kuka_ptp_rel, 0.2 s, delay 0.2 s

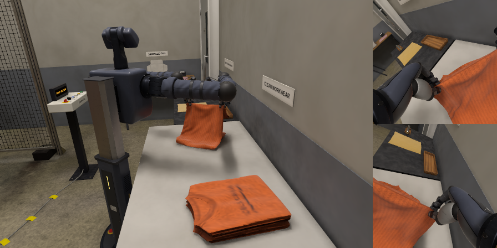R joints 72 82 -72 108 -99 57 -154, 513 -376 1057, -6 15 -99, 99 9 -5, 0, tips 17 35 124, 20 50 126, 8 47 126, -13 47 122, -28 49 109. L joints 86 -4 -87 92 51 -91 103, 484 -166 1057, -4 -16 -99, -99 -9 6, 0, tips 16 -35 125, 22 -50 126, 3 -49 126, -13 -47 122, -28 -49 109. Torso joints 762. Base. Camera -865 -918 1499, 80 48 -36, 49 -87 -5

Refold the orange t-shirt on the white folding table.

R: PTP_REL {A1 0.01, A2 0.37, A3 0.04, A4 0.44, A5 0.02, A6 -0.07, A7 0.11}
L: PTP_REL {A1 0.08, A2 -0.01, A3 0.02, A4 0.39, A5 -0.02, A6 -0.27, A7 0.29}
SET_base({forward -18.9, left 0.0, turn_left 0.11})
